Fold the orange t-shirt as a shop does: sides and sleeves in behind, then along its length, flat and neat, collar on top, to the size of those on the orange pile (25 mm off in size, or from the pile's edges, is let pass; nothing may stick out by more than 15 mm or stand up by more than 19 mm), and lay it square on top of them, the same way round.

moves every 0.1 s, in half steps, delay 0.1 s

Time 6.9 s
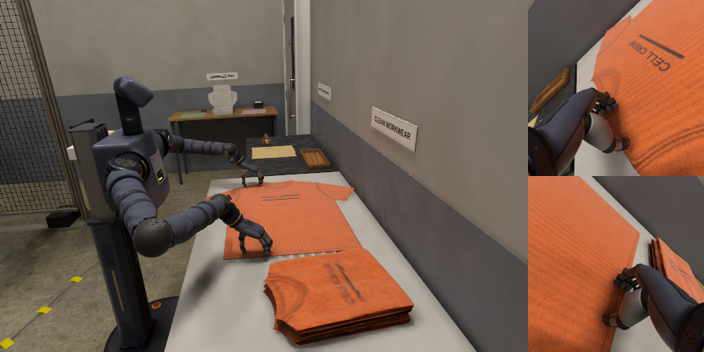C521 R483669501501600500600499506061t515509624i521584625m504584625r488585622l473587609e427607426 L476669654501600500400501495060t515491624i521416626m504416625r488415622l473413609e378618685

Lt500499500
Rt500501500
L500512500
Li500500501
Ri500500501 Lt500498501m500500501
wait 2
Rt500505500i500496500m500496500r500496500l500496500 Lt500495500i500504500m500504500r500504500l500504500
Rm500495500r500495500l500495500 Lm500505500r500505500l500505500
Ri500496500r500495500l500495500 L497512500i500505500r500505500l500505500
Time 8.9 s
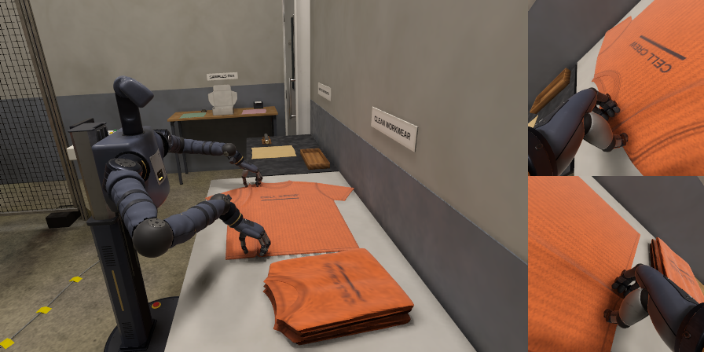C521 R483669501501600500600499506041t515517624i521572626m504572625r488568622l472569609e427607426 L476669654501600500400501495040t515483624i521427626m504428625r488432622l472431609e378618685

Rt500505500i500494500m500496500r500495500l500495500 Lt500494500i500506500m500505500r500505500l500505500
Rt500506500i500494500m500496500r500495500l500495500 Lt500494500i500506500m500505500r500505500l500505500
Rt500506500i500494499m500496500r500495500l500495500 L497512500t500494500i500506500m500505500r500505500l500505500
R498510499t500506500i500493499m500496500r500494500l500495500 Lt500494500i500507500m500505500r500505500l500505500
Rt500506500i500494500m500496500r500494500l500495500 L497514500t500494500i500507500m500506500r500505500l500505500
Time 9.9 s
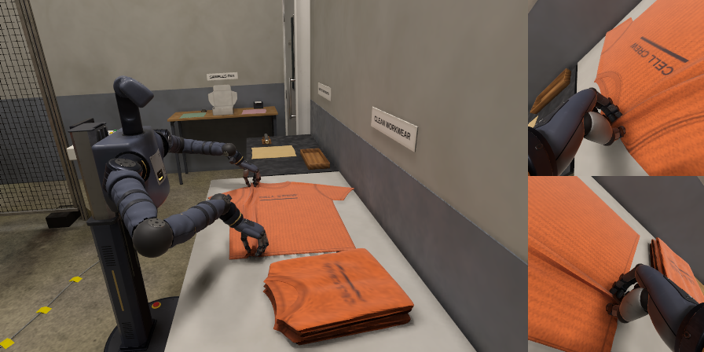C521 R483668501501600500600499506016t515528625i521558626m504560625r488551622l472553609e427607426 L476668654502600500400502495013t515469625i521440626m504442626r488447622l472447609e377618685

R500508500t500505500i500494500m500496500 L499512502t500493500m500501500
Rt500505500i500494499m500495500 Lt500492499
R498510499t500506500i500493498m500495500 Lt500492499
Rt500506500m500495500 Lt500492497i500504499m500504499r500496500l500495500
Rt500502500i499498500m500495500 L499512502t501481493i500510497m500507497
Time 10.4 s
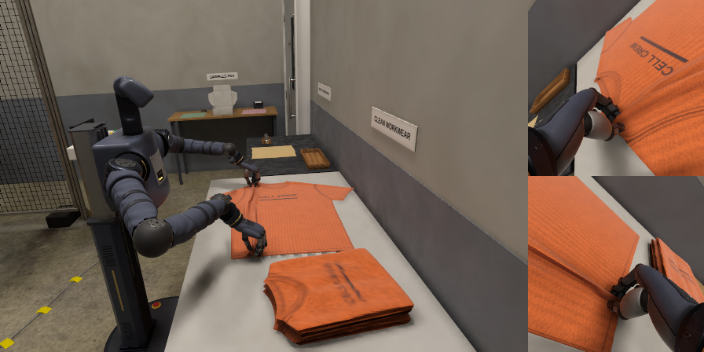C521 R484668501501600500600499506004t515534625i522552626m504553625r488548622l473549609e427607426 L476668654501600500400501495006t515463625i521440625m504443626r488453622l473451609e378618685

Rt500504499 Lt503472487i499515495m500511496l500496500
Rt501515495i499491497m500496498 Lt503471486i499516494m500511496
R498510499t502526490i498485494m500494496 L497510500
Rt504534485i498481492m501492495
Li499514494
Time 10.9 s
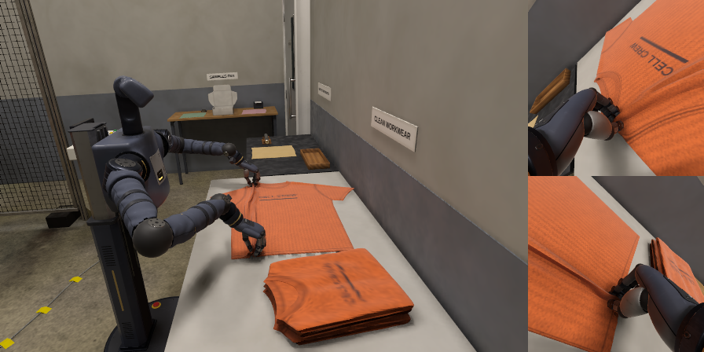C521 R483668501501600500600499506000t515536625i521552626m504550626r488547622l473549609e427607426 L476668653501600500400501495001t516459624i521442625m503444626r488450621l473447609e378618685

L499512502
hold
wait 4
L497510503
hold
hold
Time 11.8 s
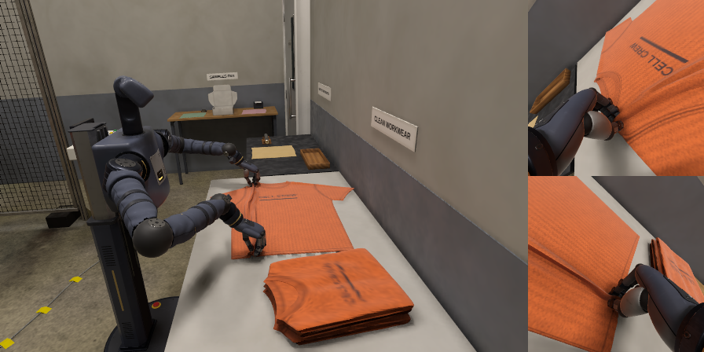C521 R484668501501600500600499506000t515537625i521551626m505550625r488547622l473549609e427607426 L476668653501600500400501495001t515459624i520442625m503444626r488450621l473447609e378618685

hold
R498508499
L499512502
hold
hold
L499510502
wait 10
R501502498 L500502503499498504500
R504494498500502503500 L503496505
R510486498 L506488505
R511478496 L507478504r500499500
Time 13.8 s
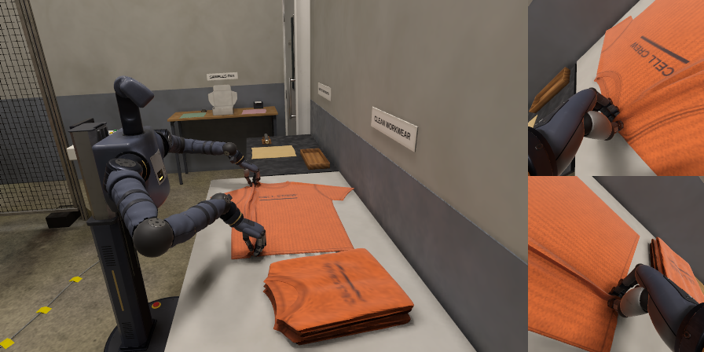C521 R484668501499600500600501505000t515537625i521551626m505550625r488547622l473549609e427607426 L476668654499600500400499495001t515459624i520442625m503444626r488450621l473447609e378618685

R511474496 L510474503
R513474498 L513474503m502510495
R516472500 L516472500
R518470500 L520470501
R521470500 L521470502
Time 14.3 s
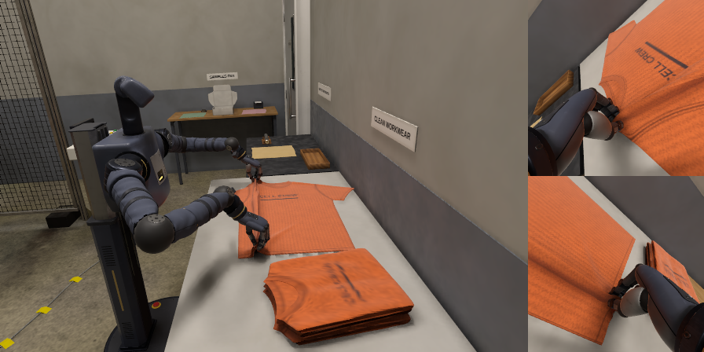C521 R487661501499600500600501505000t515537625i521551626m505550625r488547622l473549609e428604426 L480661655499600500400499494001t516459624i520442625m504444626r488449621l473447609e382618685

R524468502 L523468501
R527468502 L527468502
R528466500 L530468502
R531466500 L531466500
R533466502 L533464502
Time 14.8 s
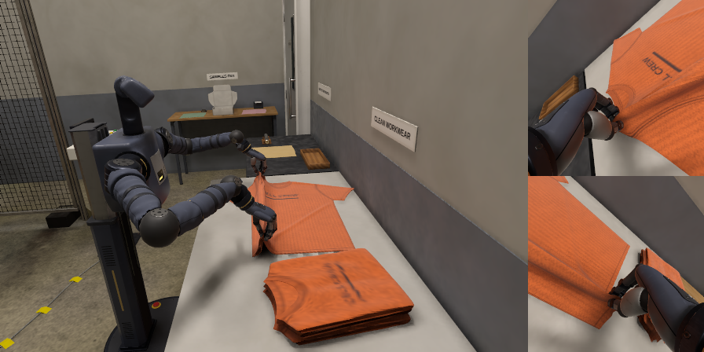C521 R494652501499600500600501505000t515537625i521551626m505550625r488547622l473549609e431601428 L487652655499600500400499494001t516459624i521442625m504444626r488449621l473447609e390621683

R533464502 L533464502
R533462502 L533464502
R533462502 L534464503
R533462502 L534462503
R534462500 L534462503
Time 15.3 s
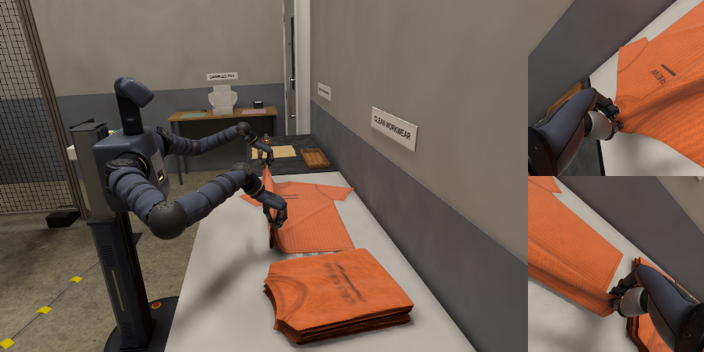C521 R504642502499600500600501505000t515537625i521551626m505550625r488547622l473549609e436598431 L496642656499600500400499494001t516459624i521442625m504444626r488449621l473447609e402623680

R536462501 L534462503500500500500
R536462501 L536462501
R536462501 L536462501
R534462500 L534462503
R534462500 L534462503
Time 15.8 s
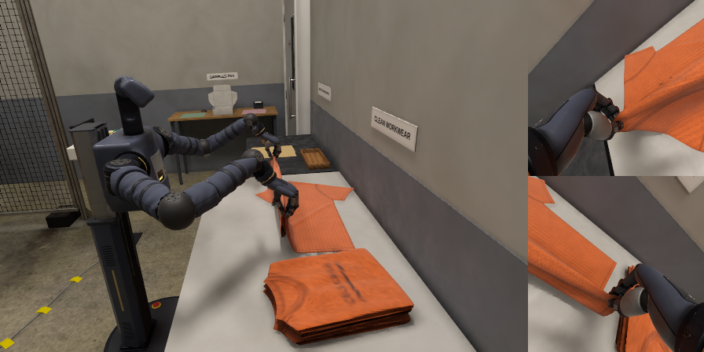C521 R513631502499600500600501505000t515537625i521551626m505550625r488547622l473549609e441594436 L506632656499600499400498495001t516459624i521442625m504444626r488449621l473447609e415621675

R533464502 L533464502
R534464503 L536464501
R533464502 L534464503
R533464499 L533466502
R531468500 L530466502
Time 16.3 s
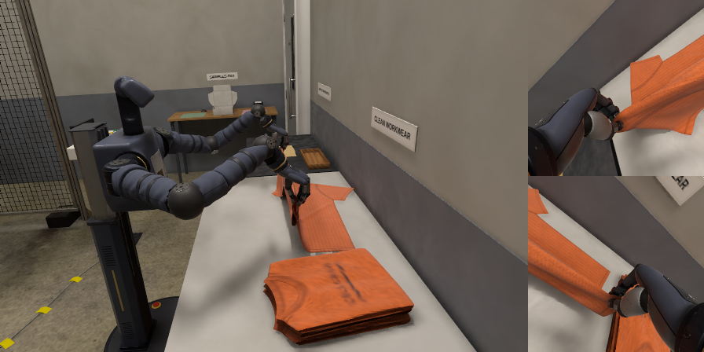C521 R523621502499600500600501505000t515537625i521551626m505550625r488547622l473549609e447590441 L516622657498600499400498495001t516459624i521442625m504444626r488449621l473447609e426616670

R530468502 L530466502
R530468502 L530468502
R528470500 L527470502
R526472501 L526472501
R523474501 L526474501
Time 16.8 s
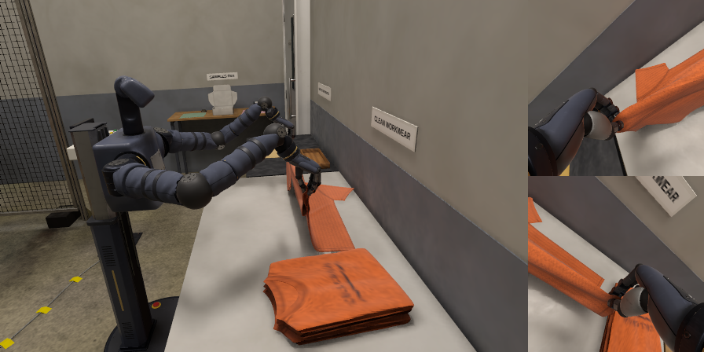C521 R532613503499600500600501505000t515537625i521551626m505550625r488547622l473549609e451586448 L524613657498600499400498495001t516459624i521442625m504444626r488449621l473447609e435609664

R523474501 L524476502
R521476500 L520478501
R518480500 L517480501
R516482500 L517482501
R516484500 L514484502
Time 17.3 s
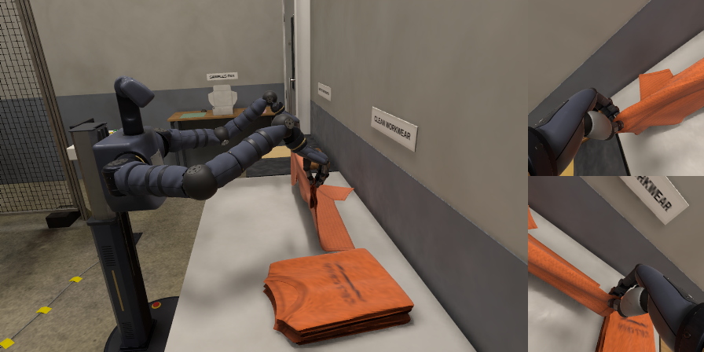C521 R538606503499600500600501505000t515537625i521551626m505550625r488547622l473549609e454582453 L530607657499600499400499495001t516459624i521442625m504444626r488449621l473447609e441602659

R513488500 L511486499
R506492500 L507492501
hold
hold
hold
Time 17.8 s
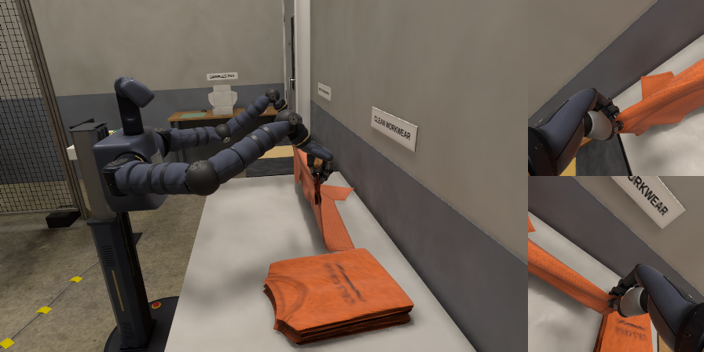C521 R540603503499600500600501505000t515537625i521551626m505550625r488547622l473549609e455581456 L533604658499600500400499495001t516459624i521442625m504444626r488449621l473447609e443599657

hold
hold
hold
hold
hold
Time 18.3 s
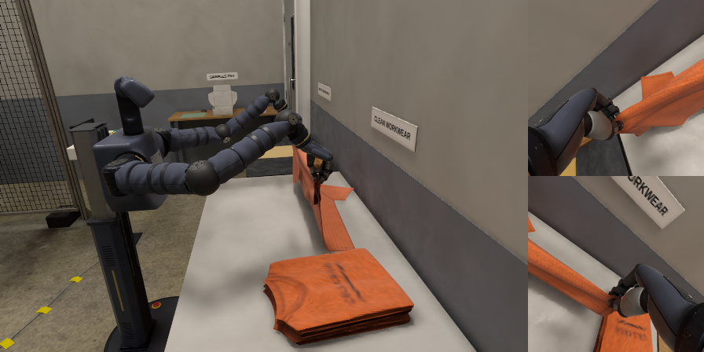C521 R540603503499600500600501505000t515537625i521551626m505550625r488547622l473549609e455581456 L533604658499600500400499495001t516459624i521442625m504444626r488449621l473447609e443599657

hold
R500500500
hold
hold
hold
hold
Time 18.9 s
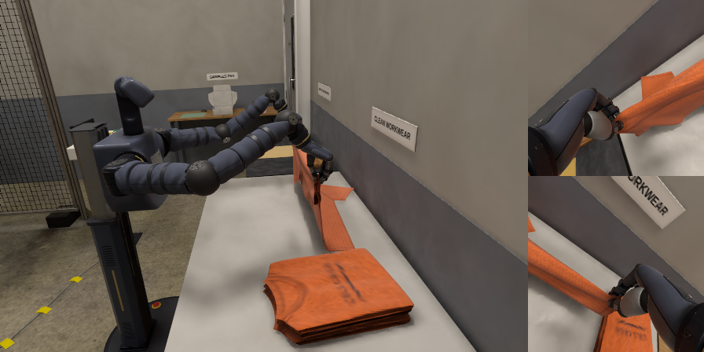C521 R541603503499600500600501505000t515537625i521551626m505550625r488547622l473549609e455581456 L533604658499600500400499495001t516459624i521442625m504444626r488449621l473447609e443599657

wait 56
R498506499498498499500 L497502500501500498500
R498514499 L494506498501502498500
R497518500 L493512499
R496518499 L494516500
R496518499 L496518502
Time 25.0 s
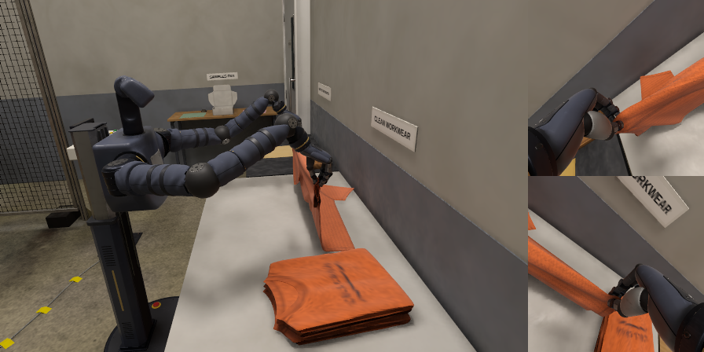C521 R540607503500600500600500506000t515537625i521551626m505550625r488547622l473549609e455582455 L532606657499600500400500495001t516459624i521442625m504444626r488449621l473447609e442601658

R494518498 L494520500
R491520498 L493520499
R490522499 L490522499
R488522498501500498500 L487522500
R486520498 L484522500
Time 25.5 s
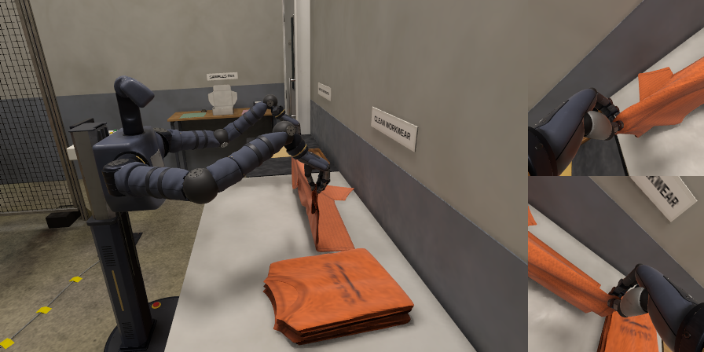C521 R538612503500600500600500505000t515537625i521551626m505550625r488547622l473549609e454585452 L530612657500600500400500495001t516459624i521442625m504444626r488449621l473447609e440605660

R483522499 L482522500500500497500
R480522499 L479522500
R476522498 L476522501
R473522498498500499500 L474522499
R471524497 L473524498
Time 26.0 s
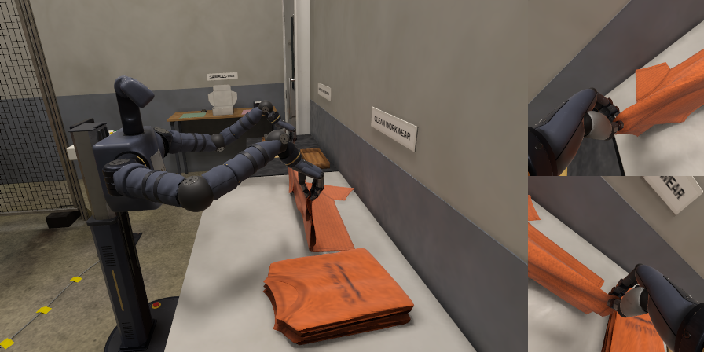C521 R533619503501600500600499505000t515537625i521551626m505550625r488547622l473549609e451588447 L525619657501600500400501495001t516459624i521442625m504444626r488449621l473447609e434612664

R470524498 L470524498
R470524498501500498500 L469524500
R470526498 L470524498500500497500
R471526497 L470526498
R471528497500500500500 L472528500
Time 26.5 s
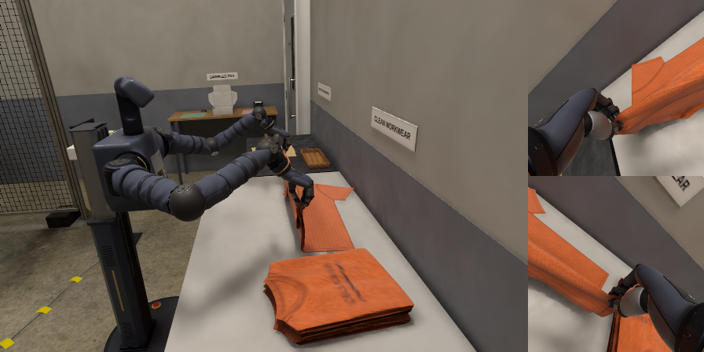C521 R525626502502600500600498505000t515537625i521551626m505550625r488547622l473549609e447592441 L517625657503600500400503495001t516459624i521442625m504444626r488449621l473447609e425618669

R472528500 L472528500e466510518
R472528500 L472528500e462508520
R470528498500500497500 L470528498500500500500
R469528497 L470528498500500497500
R469528497 L469528500
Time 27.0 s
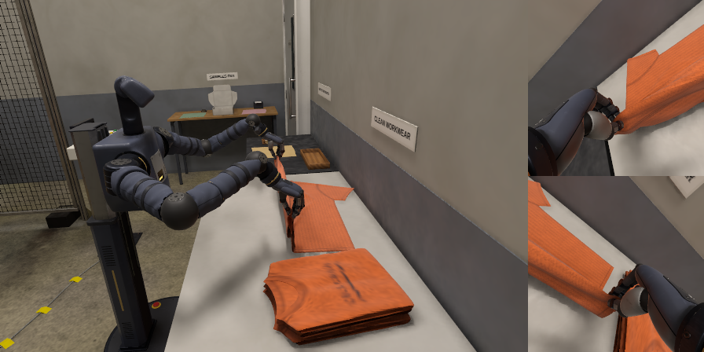C521 R518633502504600500600496505000t515537625i521551626m505550625r488547622l473549609e442595437 L510633656503600500400503495001t516459624i521442625m504444626r488449621l473447609e415622674

R470528498 L469528500
R470528498501500498500 L470528498
R470530498 L470528498498500499500
R470528498e483506486 L470528498500500497500
R469528497498500499500e483502486 L469528500
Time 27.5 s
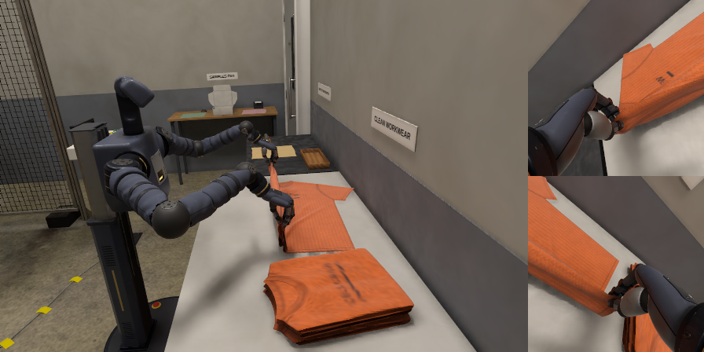C521 R508642502505600500600495505000t515537625i521551626m505550625r488547622l473549609e437599432 L501641656505600500400505495001t516459624i521442625m504444626r488449621l473447609e404624678

R470528498500500497500 L469528500
R471528497 L470528498500500497500
R471530497500500497500 L473528498
R470528498 L472528500
R473526498 L472528500500500497500
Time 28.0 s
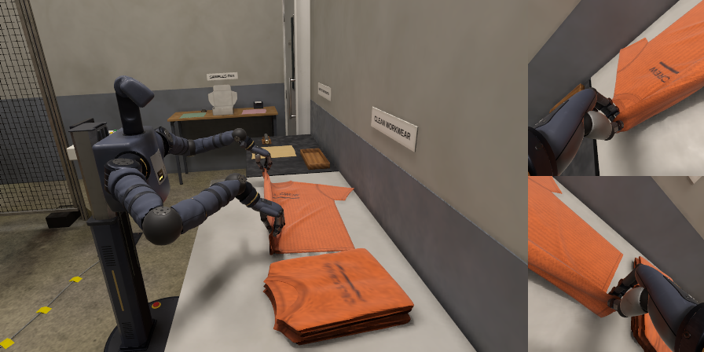C521 R500650501508600500600492505000t515537625i521551626m505550625r488547622l473549609e433601429 L492649655507600500400507495001t516459624i521442625m504444626r488449621l473447609e393623682

R473526498500498497500 L472526500
R473526498 L473526498
R473526498500500497500 L474524499500500497500
R474524499 L474522499
R473522498501500498500 L472522500500500497500
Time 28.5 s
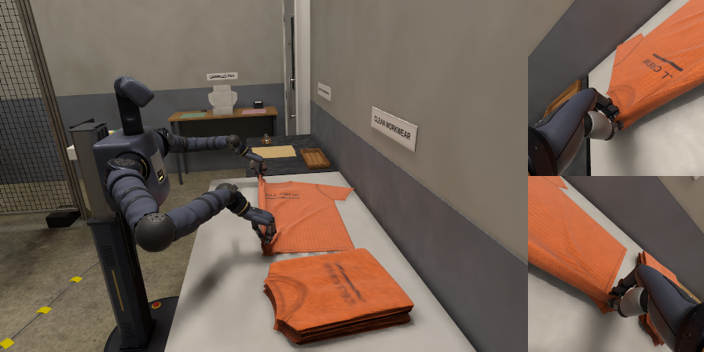C521 R493657501510600500599490506000t515537625i521551626m505550625r488547622l473549609e428604426 L485657655510600500401510495001t516459624i521442625m504444626r488449621l473447609e383619685

R473520498500500497500 L473522501
R476520498500500497500 L474520499500500497500
R476520498501500496500 L476518501501500496500
R476516498501500496500 L474518499
R476514498500500497500 L476514498500500497500
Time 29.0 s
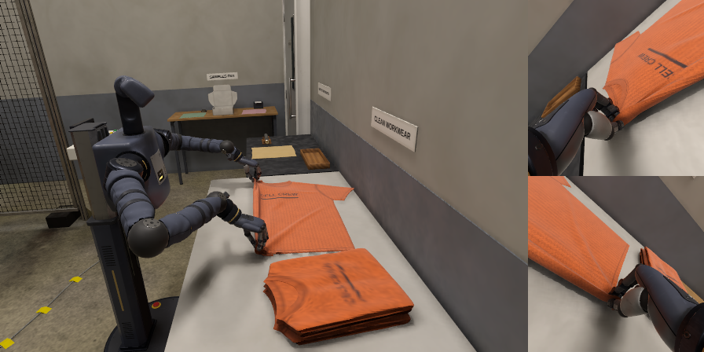C521 R486663500513599501599487505000t515537625i521551626m505550625r488547622l473549609e424606424 L478662655513599501401513496001t516459624i521442625m504444626r488449621l473447609e375614686

R477510499 L477510499
R479508498 L479508500
R479506498 L479506500
R480504499 L480504499
R481504497 L480502499
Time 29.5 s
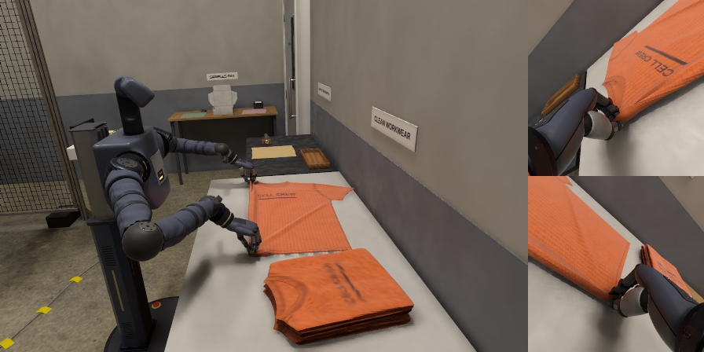C521 R481665500514599501599486505000t515537625i521551626m505551625r488547622l473549609e421607423 L473665655514599500401514496001t516459624i521442625m504444626r488449621l473447609e367617685

R483502499 L482502500
R486500498 L484502500
R491500498
L496500502
hold
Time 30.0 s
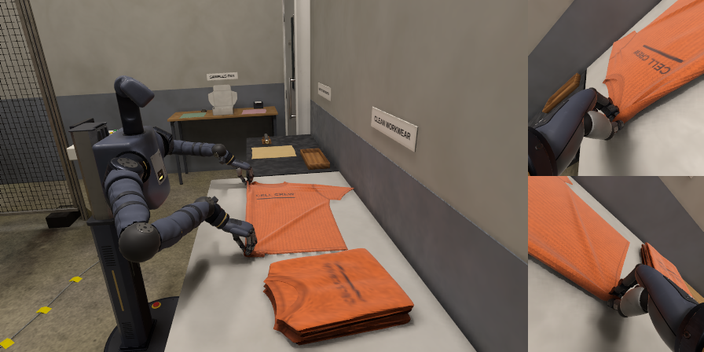C521 R477666500514599501599486505000t515537625i521551626m505551625r488547622l473549609e419607422 L469665654514599500401514496001t516458624i521441625m504444626r488449621l473447609e363619684

hold
R496498499i498482492l500501500 L496500499502498501500
R494496498499500502500t502519492i499493497m499502499r499508501l498507502 Lt501484493i500508497m500504497r499494501l499495501e505492504
R494498498500500503500t500492499i500515501m499517501r499523502l497524502 L496500499500498503500t500506499i500495500m500492499r500489500l499485501
R496498499500500503500t499475500i499530500m499527501r499532501l499532500 Lt499522501i500486500m500487499r500478501l499480500
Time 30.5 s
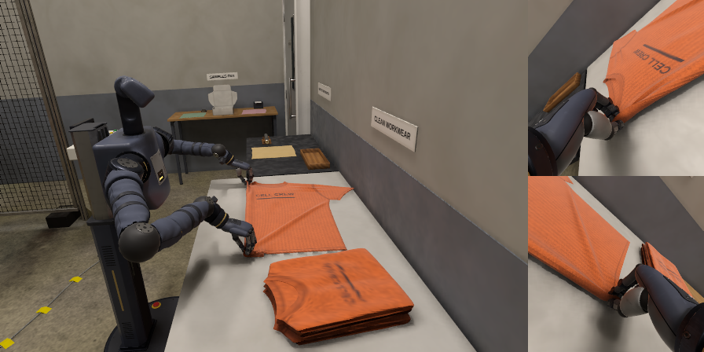C521 R476666500513599500599487505000t516538624i522553627m505553626r487552623l471553611e419607422 L469665654514599501401514495001t516458623i521440625m504442626r487446622l472444610e363618684

R497498500500500503500t500468500i499530498m500530499r500528499 L496500499500500506500t499525501i500485500m500488498r500483500l501484499
R497498500499500504500t500476500i500520498m500519499r501516498l501514499 L496500499m500488500l501490499
R497498500499500504500t500491499i500508499r501507498l502508499 L496498499499500504500t500507500i500496500m500494500r500495499l501495499
R496498499499500504500r501503499 L496496499499500504500
R494494500500500506500 L496492499500500506500
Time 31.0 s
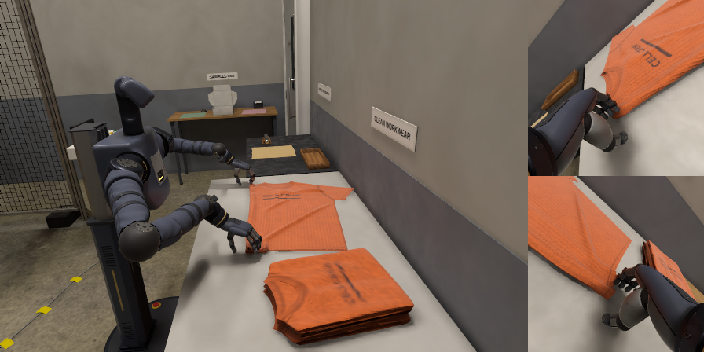C521 R475665500510600500599490505061t515509624i521584625m504584625r487584622l472585610e420607422 L467665654509600501401509494041t515481624i521425625m504426625r487426622l473424609e364617685

R496488499500500506500l500501499 L496488499500500506500
R498480499500500506500 L500480500500500506500
R504470501499500507500 L503472500499500507500
R514458502499500510500 L514458499498500509500
R524450502499500510500 L527450499499500510500
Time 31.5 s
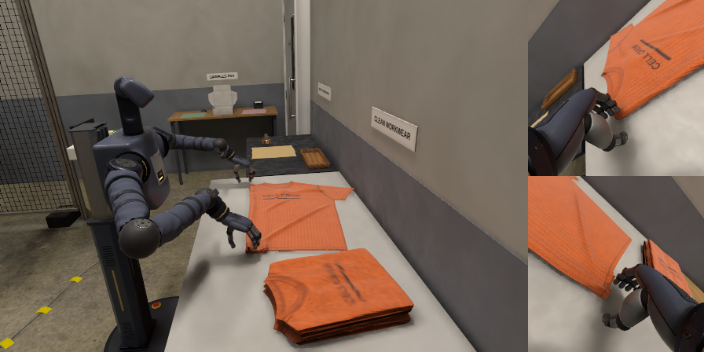C521 R475660499504600500600496505061t515509624i521584625m504584625r488585622l472587609e420605422 L467660654503600500400503494040t515481624i521425625m504426625r487425621l473423609e367613686

R543446502e527474512 L543446499
R558446502 L558446499
R573450504 L574450502e586342491
R586458504 L584458503e594368472
R593468505 L592468499e593404464
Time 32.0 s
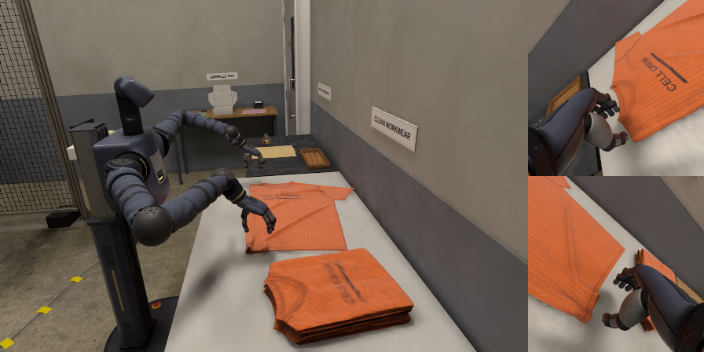C521 R490645500500600500600500505061t515509624i521584625m504584625r488585622l472587609e428599425 L482646654499600501400499494040t515481624i521425625m504426625r487425621l473423609e385580689

R593478505 L594476501
R587486505 L588486501
R578490503 L580490502
R564494502 L562494500
R546498502 L547498500
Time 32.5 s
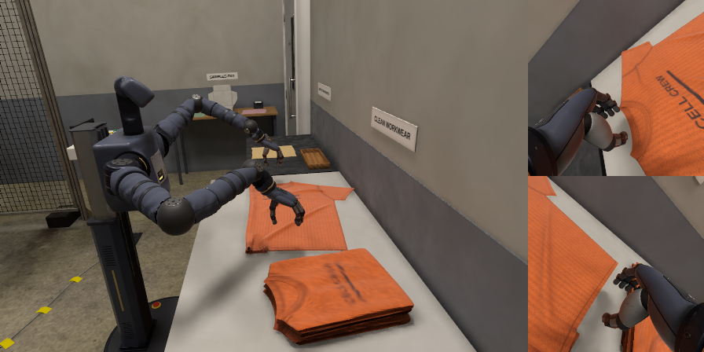C521 R514641502499600500600501505061t515509624i521584625m504584625r488585622l472587609e440598435 L506641654499600500400499494040t515481624i521425625m504426625r487425621l473423609e410563678

R523500501 L526500501
hold
hold
hold
R500500500
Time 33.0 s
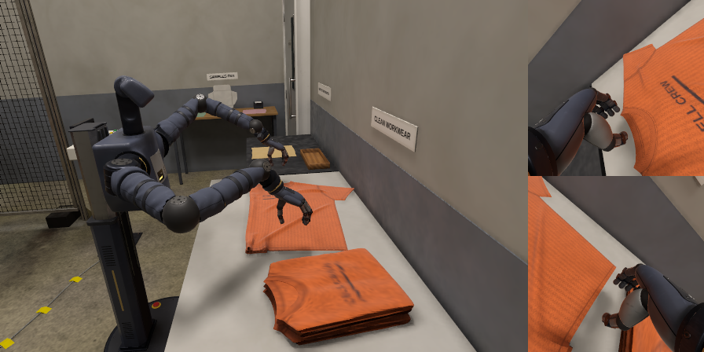C521 R518640502500600500600500505061t515509624i521584625m504584625r488585622l472587609e443598437 L511641654500600500400500494040t515481624i521425625m504426625r487425621l473423609e415562675

hold
B504500495
B516500481
R503502497 L503500497 B530499464
L511504493 B541498453
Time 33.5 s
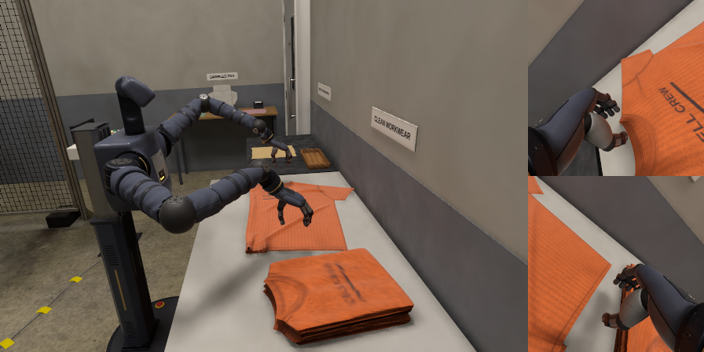C521 R519639496501600499600499501061t515509624i521584625m504584625r488585622l472587609e442598435 L519640648501600500400501499040t515481624i521425625m504426625r487425621l473423609e422562673

B544498449
R503502497 B540499454
B530499466
B515500483
R493494505 L492496506
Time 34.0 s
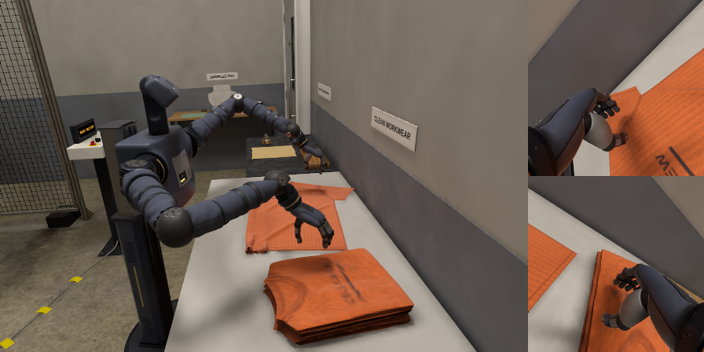C521 R530641468500600500599500484061t515509624i521584625m504584625r488585622l472587609e442598422 L555641619499600501401499515040t515481624i521425625m504426625r487425621l473423609e463562660

hold
hold
hold
hold
R500500500
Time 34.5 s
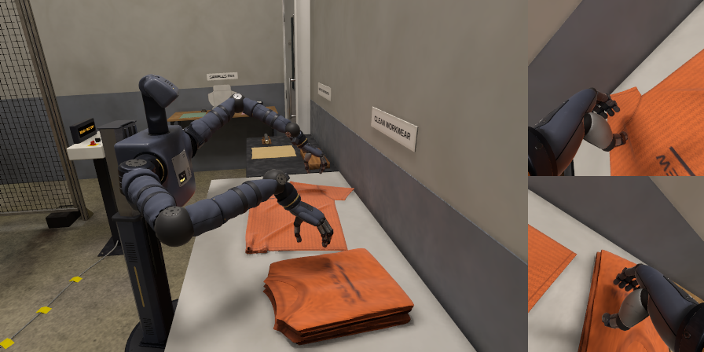C521 R530641469500600500599500484061t515509624i521584625m504584625r488585622l472587609e443598422 L554641620500600500401500515040t515481624i521425625m504426625r487425621l473423609e464562660

hold
hold
hold
hold
L500498503
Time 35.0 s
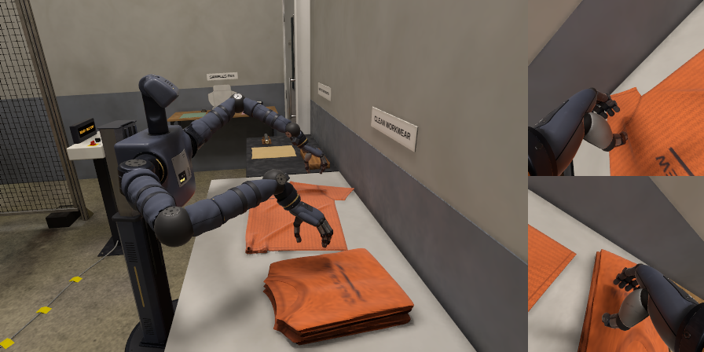C521 R530641469500600500599500484061t515509624i521584625m504584625r488585622l472587609e442598422 L554641620500600500401500515040t515481624i521425625m504426625r487425621l473423609e465562660

L498494512501498498500
L499486523501496498500
L499480536500494497500
L498474548501490496500
L495468561501488496500
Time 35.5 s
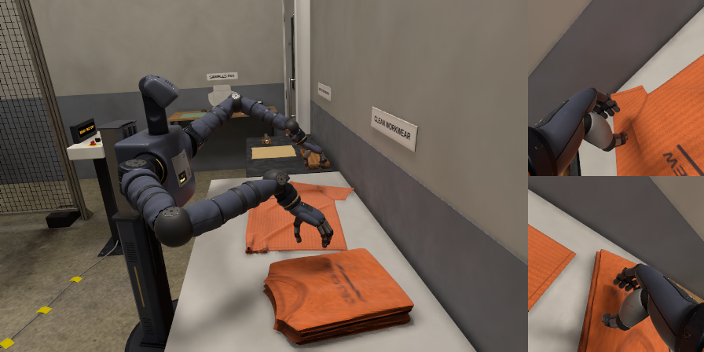C521 R530641469500600500599500484061t515509624i521584625m504584625r488585622l472587609e442598422 L554638625501600501401501512040t515481624i521425625m504426625r487425621l473423609e462562662

L490466570501486496500
L485466576501486496500
L481468581500484494500e452510532
L478470581498484496500
L473476579494484498500
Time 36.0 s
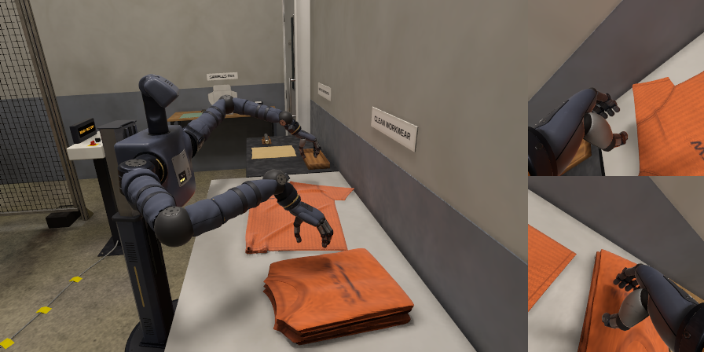C521 R530640469500600500599500484061t515509624i521584625m504584625r488585622l472587609e442598422 L550628647507600501400507497040t515481624i521425625m504426625r487425621l473423609e450565671

L468484575493484499500
L467492567491484498500e451546530
L469502555490486499500e458554525
L471512541489490501500e468562520
L475526529489494504500e474570515
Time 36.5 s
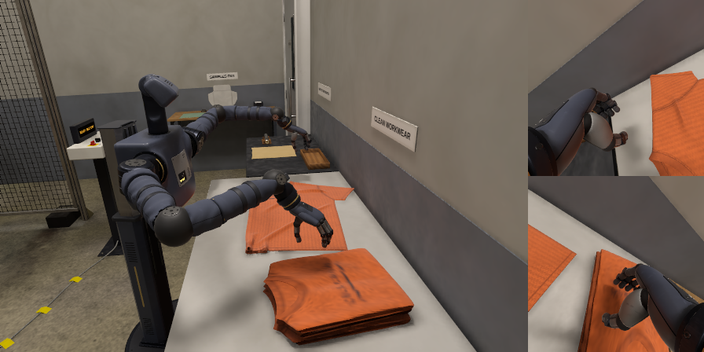C521 R530640469500600500599500484061t515509624i521584625m504584625r488585622l472587609e442598422 L543625664509599495402508483040t515481624i521425625m504426625r487425621l473423609e436577680

L480538517490496505500
L485548506495498506500
L495548488496500507500
L505546470496504507500
L513538453496508505500
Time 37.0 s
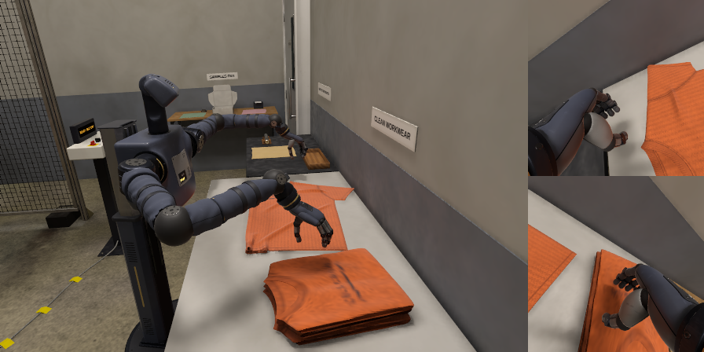C521 R530640469500600500599500484061t515509624i521584625m504584625r488585622l472587609e442598422 L538636667504599487402501480040t515481624i521425625m504426625r487425621l473423609e433589682

L521532442496510505500
L527524434500512503500e561428462
L529516428503512503500e560462467
L530506424504514501500
L530498424506514500500
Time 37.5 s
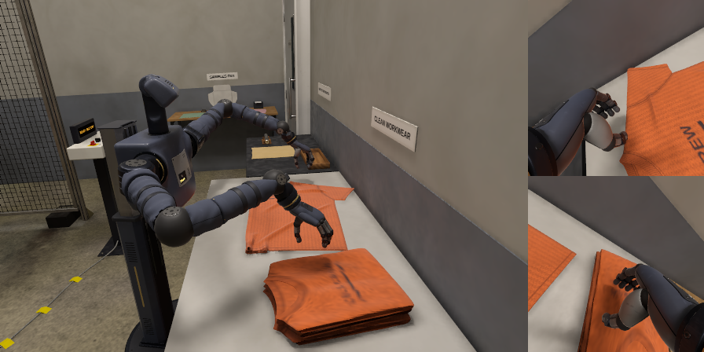C521 R530641469500600500599500484061t515509624i521584625m504584625r488585622l472587609e442598422 L544644650498599486401497490040t515481624i521425625m504426625r487425621l473423609e447570674

L531488426508514499500e547478466
L528484430510514498500
L525482437508512496500
L521478444508510496500
L517478452507510498500
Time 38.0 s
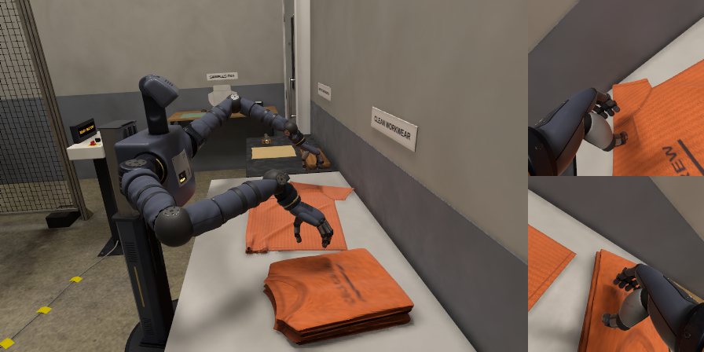C521 R530641469500600500599500484061t515509624i521584625m504584625r488585622l472587609e442598422 L552641629498600495400498504040t515481624i521425625m504426625r487425621l473423609e460563664

L514480459505508497500
L509486471505504497500
L506490481503504497500
L502494491
L501498498500500500500
